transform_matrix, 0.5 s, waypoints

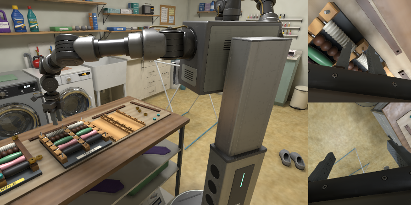R 339 -187 453, 0 0 -100, 0 100 0, 110. L 373 742 97, 0 0 -100, 90 -44 0, 32. Base. Camera -610 589 582, 85 -34 -40, -36 -93 1
right matrix: -1.000 0.000 0.002 0.339 0.000 1.000 0.002 -0.187 -0.002 0.002 -1.000 0.453; gripper: 0.110
left matrix: 0.442 0.897 0.004 0.373 0.897 -0.442 0.003 0.742 0.005 0.002 -1.000 0.097; gripper: 0.032
base: 0.000 0.000 0.000

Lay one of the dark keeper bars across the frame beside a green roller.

left matrix: 0.977 0.212 0.004 0.410 0.212 -0.977 -0.003 0.729 0.003 0.003 -1.000 0.098
base: 0.000 0.000 0.001
